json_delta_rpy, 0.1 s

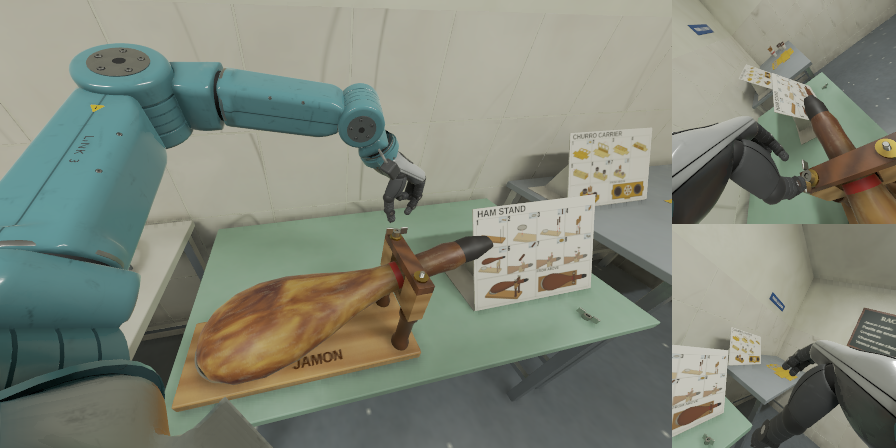R 566 -378 384, 63 11 -77, 74 -37 56, 90, tips 15 -6 124, 21 99 125, 4 99 125. L 549 157 343, 0 0 -100, -88 48 0, 18, tips 20 -23 124, 15 -71 126, 7 -42 67. Base. Head 33 37. Camera 141 48 616, 66 44 -60, 55 -83 0

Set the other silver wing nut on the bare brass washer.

{"left": {"grip": 0.22, "middle": {"middle_x": 0.8, "middle_y": -0.4, "middle_z": 2.0}}}
